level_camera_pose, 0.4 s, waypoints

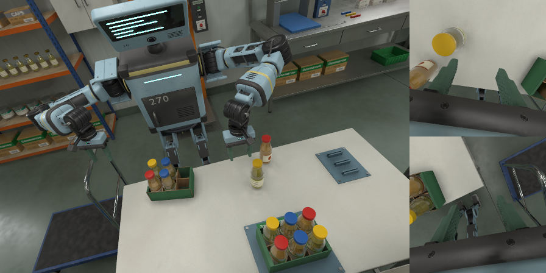R -539 640 618, 1 100 -10, -100 1 3, 60. L 43 671 586, 1 100 -9, -99 -1 -15, 63. Base. Camera 878, -10 68 73, 99 15 0
R365660405501600490400501503060 L511668397501600491401499485063 B500500500

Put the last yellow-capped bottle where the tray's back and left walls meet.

R365660404500600490400501503060 L525668394502599490404500472066
